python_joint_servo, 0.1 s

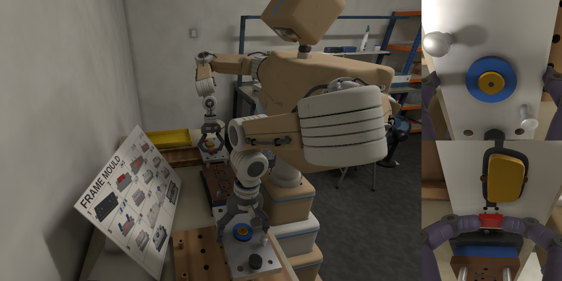R joints 94 47 -117 132 -55 -13 -12, 268 -219 52, 0 24 -97, -100 1 0, 20, tips 0 -20 129, 0 17 130. L joints 111 41 -125 130 -64 -2 -7, 296 281 94, 0 0 -100, 100 0 0, 113, tips 0 64 147, 0 -65 147. Torso joints 510. Base. Camera 469 676 605, -19 -86 -47, -98 21 0
right.servo_j([1.645, 0.825, -2.049, 2.302, -0.965, -0.219, -0.203])
right.gripper.move(0.020)
right.move_thumb(0.000, -0.020, 0.129)
right.move_index(0.000, 0.017, 0.130)
left.servo_j([1.938, 0.721, -2.181, 2.269, -1.121, -0.033, -0.114])
left.gripper.move(0.113)
left.move_thumb(0.000, 0.064, 0.147)
left.move_index(0.000, -0.065, 0.147)
torso.move(0.510)
base.move(0.000, 0.000, 0.000)

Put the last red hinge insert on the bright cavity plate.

right.servo_j([1.637, 0.822, -2.050, 2.296, -0.961, -0.225, -0.208])
right.gripper.move(0.005)
right.move_thumb(0.000, -0.009, 0.124)
right.move_index(0.000, -0.001, 0.120)
left.servo_j([1.947, 0.722, -2.177, 2.273, -1.125, -0.023, -0.110])
left.gripper.move(0.098)
left.move_thumb(0.000, 0.013, 0.143)
left.move_index(0.000, 0.010, 0.131)
